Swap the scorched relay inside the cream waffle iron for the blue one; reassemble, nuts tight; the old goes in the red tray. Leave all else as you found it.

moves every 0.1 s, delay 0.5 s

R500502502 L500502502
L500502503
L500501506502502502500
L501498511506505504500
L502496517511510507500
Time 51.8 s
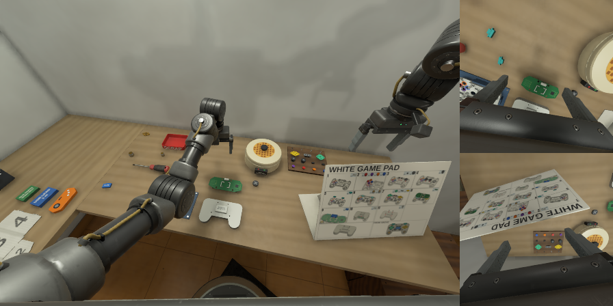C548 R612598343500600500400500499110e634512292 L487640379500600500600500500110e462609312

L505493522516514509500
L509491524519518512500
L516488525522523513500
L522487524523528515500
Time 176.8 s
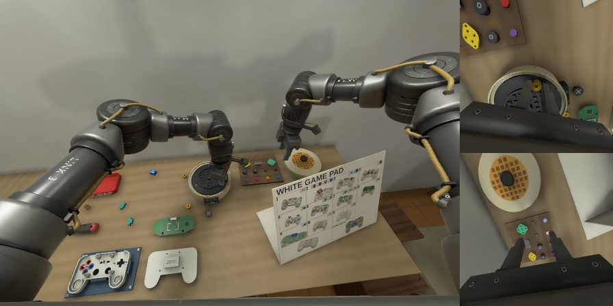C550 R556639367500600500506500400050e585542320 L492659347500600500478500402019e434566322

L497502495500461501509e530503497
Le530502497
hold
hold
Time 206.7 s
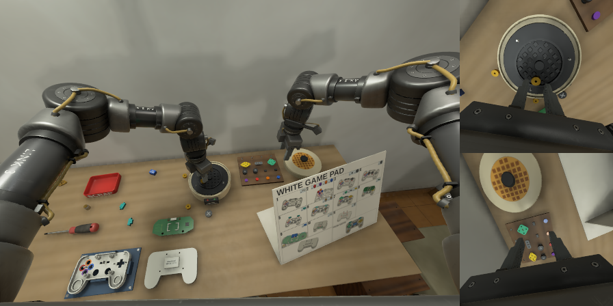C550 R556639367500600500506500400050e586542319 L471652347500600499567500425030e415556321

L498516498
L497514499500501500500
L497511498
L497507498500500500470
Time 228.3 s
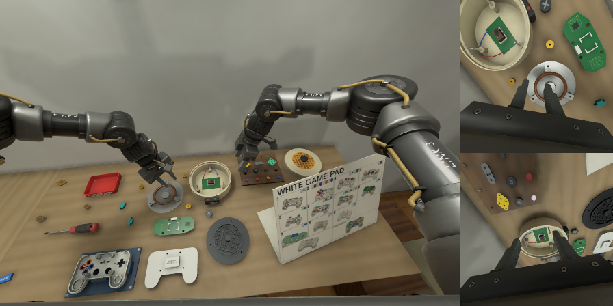C549 R505641357467594497510500400064e574553323 L440651343522598503428518433031e378548308

R493511497 L517496505522548494500e517504510
R497504497500500500500 L517498505523547494500e514509510
L517500505525547493500e517508511
L520503504526546493500e520512513
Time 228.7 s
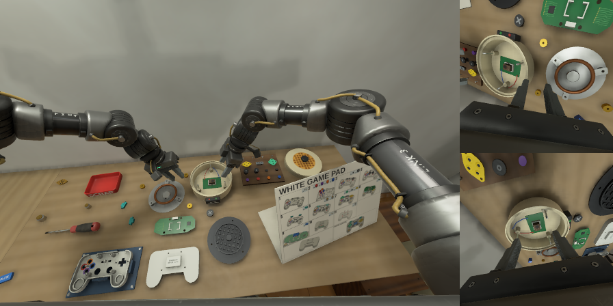C549 R492648355460592496511500401064e567561324 L449649347534594504406534499031e381548308

Re503503500 L522506505526543494500e525516515
R498500497 L522512504524537495500
L520515503518526496500
L516518501510515498500
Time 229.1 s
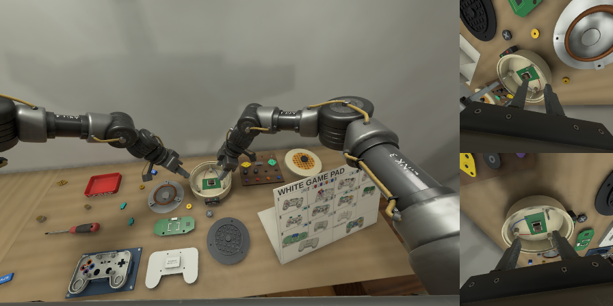C550 R489652355459591496511500401064e562564323 L455648349545589505431531566031e379550308

L510511501505506499500
L503505500
hold
hold
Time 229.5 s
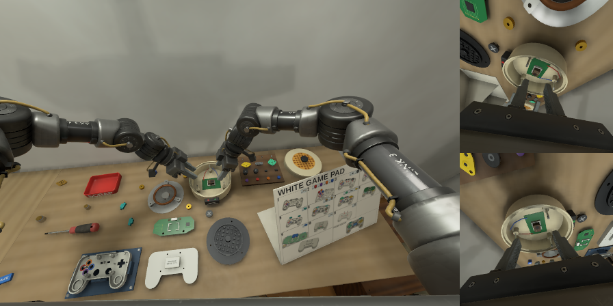C550 R488652354460591496511500401064e562565323 L465651351555583506480506598031e381555309

hold
hold
hold
R499501496
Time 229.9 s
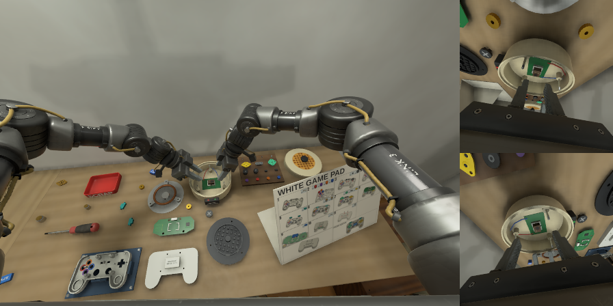C550 R488652354460591496511500401064e562565323 L468654352557582506489500599031e385559311

R499501494 L498501499
R498501494
hold
hold
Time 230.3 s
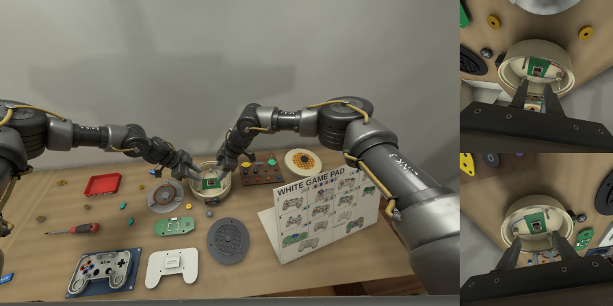C550 R488652354460591496511500401064e562565323 L468654352557582507489500599031e385559311

hold
R495509498 L504510499
R492518498 L510520500
R489525498e490516497 L516527500
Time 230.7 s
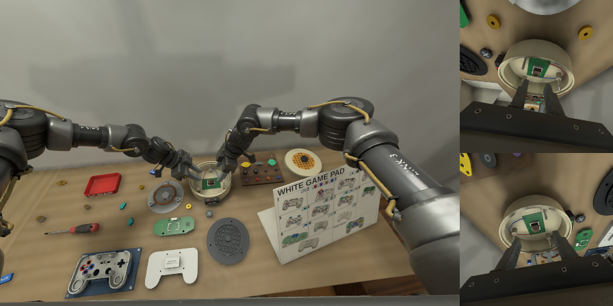C550 R488652353460591496511500401064e562565323 L468654352557582507489500599031e384559311

R489527499e486517498 L516526502
R488527499 L515524501500500500500
R489526499500500500500 L511520500
R490523498 L507513499
R491519497 L503508498
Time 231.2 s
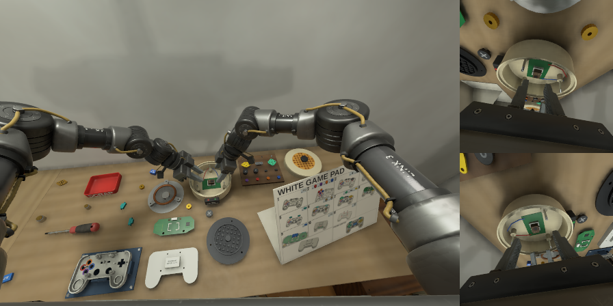C550 R486655353460591496511500401064e560567323 L470658352557582506489500599031e387562312

R493513497
R496509497 L499502498500500500468
R498507498
R499508498 L499501499500499500500
